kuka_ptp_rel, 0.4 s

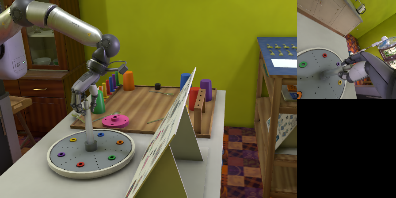R joints 124 5 -4 59 -30 -89 132, 538 -301 955, 0 0 -100, -67 -74 0, 16, tips 13 24 104, 21 52 106, 5 53 105, -8 36 46. Torso joints 724. Base. Camera 944 -1129 1336, -23 90 -37, 97 23 -4

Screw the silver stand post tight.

PTP_REL {A1 7.98, A2 -0.09, A3 1.54, A4 15.23, A5 -10.02, A6 15.41, A7 -10.55}
GRIP(26.8)
SET_thumb({thumb_x -0.4, thumb_y -7.2, thumb_z 0.6})
SET_index({index_x -0.2, index_y 7.9, index_z 0.5})
SET_middle({middle_x 0.0, middle_y 7.2, middle_z 0.6})
SET_ring({ring_x 0.0, ring_y 0.0, ring_z 1.6})
SET_torso({t1 1.1})
